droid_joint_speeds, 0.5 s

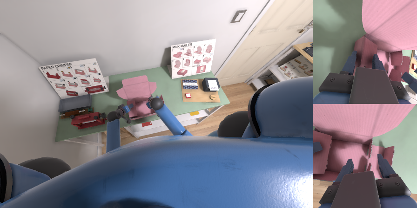R joints -27 -8 112 -11 -75 5, 469 -63 919, 52 6 -85, 34 -93 15, 71. L joints -3 -12 103 22 -54 7, 489 123 870, 59 -34 -73, 3 -90 44, 47. Torso joints 764. Base. Camera 90 -14 1668, 42 -10 -90, -22 -97 0

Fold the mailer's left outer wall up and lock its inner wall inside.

[0.24, 0.19, -0.08, 0.38, -0.48, -1.25, 0.18, 0.00, 0.00, 0.01, 0.00, 0.00, 0.00, 0.51, 0.000, 0.000, 0.000, 0.000]
